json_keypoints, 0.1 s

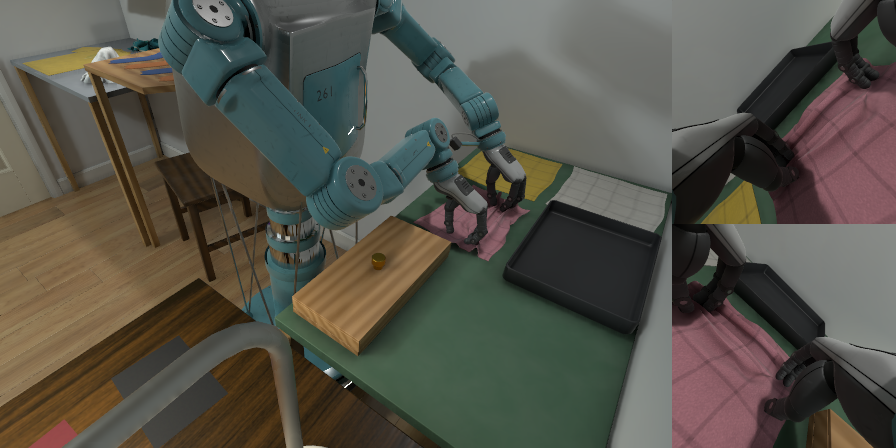R 418 70 16, 1 0 -100, 99 -15 1, 31, tips 15 22 125, 21 68 126, 5 68 125. L 458 231 16, 2 0 -100, -97 23 -2, 10, tips 15 -35 124, 21 -61 127, 4 -58 126. Base. Camera 554 -647 552, -43 67 -60, 84 54 -1
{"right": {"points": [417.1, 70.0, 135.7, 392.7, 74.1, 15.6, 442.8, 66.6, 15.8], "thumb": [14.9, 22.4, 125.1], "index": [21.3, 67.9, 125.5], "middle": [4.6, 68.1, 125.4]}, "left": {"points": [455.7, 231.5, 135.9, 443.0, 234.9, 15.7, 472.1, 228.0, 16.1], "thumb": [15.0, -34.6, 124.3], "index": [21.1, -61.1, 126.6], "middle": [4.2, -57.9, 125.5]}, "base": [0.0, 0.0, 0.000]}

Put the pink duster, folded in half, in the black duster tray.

{"right": {"points": [418.0, 70.4, 134.7, 397.6, 73.2, 14.5, 440.8, 66.7, 14.9], "thumb": [15.0, 24.1, 125.0], "index": [21.3, 61.9, 125.5], "middle": [4.6, 63.1, 125.4]}, "left": {"points": [454.9, 231.5, 133.2, 445.0, 234.2, 13.1, 467.1, 228.9, 13.3], "thumb": [15.0, -37.9, 124.2], "index": [21.0, -59.3, 125.4], "middle": [4.1, -51.9, 125.5]}, "base": [0.1, 0.0, 0.000]}
